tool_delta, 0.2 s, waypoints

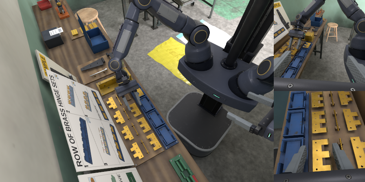R -59 778 450, 35 67 -66, -88 0 -47, 50. L 312 523 290, -62 29 73, 77 4 64, 110. Base. Camera 824, -5 82 57, 100 6 0

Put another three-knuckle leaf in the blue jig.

R498503507499501500500 L500501500500500500500 B500500500
